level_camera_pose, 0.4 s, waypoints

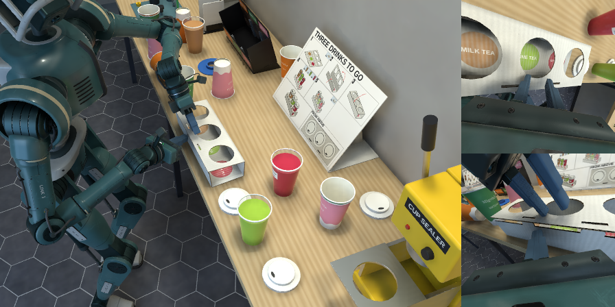R -157 1024 1084, 59 27 76, 79 -1 -62, 0. L -117 977 1082, 34 88 -33, 27 -42 -86, 30. Base. Camera 1927, 0 71 70, 100 0 0
R461756521559527576579499438000 L471744521534588467527458414030 B500500500

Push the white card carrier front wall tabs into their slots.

L471746520534588467527458414030
